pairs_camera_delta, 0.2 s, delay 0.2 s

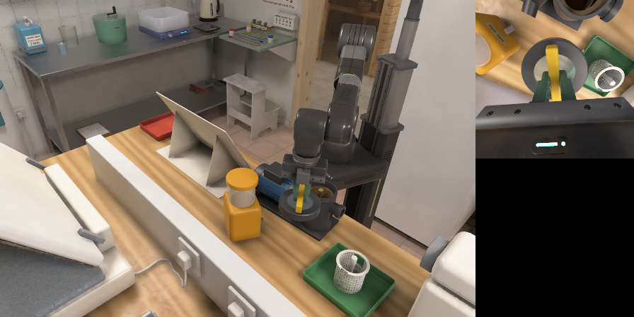R 172 104 976, 0 82 57, 97 13 -19, 15. Base. Camera 854, 0 -82 -57

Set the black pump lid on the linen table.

position x=-40 y=+36 z=-38 rotation rx=-0.4 ry=+25.6 rz=+18.1 grip=-15 | base forward=+0 left=+0 turn_left=+0.0
